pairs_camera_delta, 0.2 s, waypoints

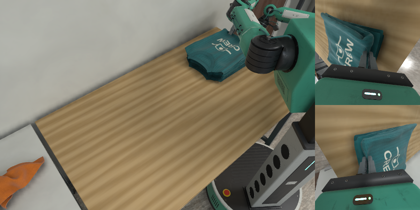R 555 -371 1488, -45 81 38, -62 3 -79, 6. L 467 -455 1553, -45 81 38, 61 -3 79, 7. Base. Camera 989, 0 -64 -77

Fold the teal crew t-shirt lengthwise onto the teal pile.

R: position x=+1 y=+1 z=+3 rotation rx=+0.0 ry=+0.0 rz=+0.1 grip=-2 | L: position x=+2 y=+1 z=+3 rotation rx=-0.1 ry=+0.0 rz=+0.0 grip=-3 | base forward=+0 left=+0 turn_left=+0.0
